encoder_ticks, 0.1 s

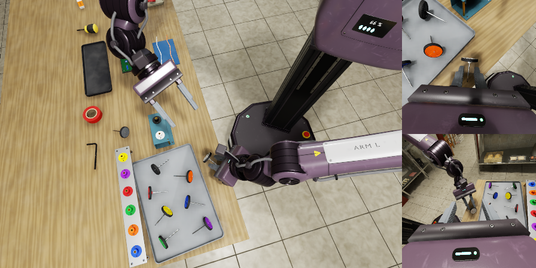R joints 96 109 -103 108 -50 47 50, 399 -375 226, 38 76 -52, 84 -52 -15, 61. L joints 81 -16 -120 57 -29 21 72, 433 -267 22, -14 -56 -82, -97 23 1, 24. Torso joints 744. Camera 618 -242 703, -36 -14 -92, -34 94 -1
3139,3288,877,3282,1475,2578,2616,61,2965,1868,681,2693,1723,2283,2865,24,744

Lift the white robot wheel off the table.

3140,3288,878,3283,1475,2578,2617,61,2959,1861,678,2683,1725,2282,2863,24,744
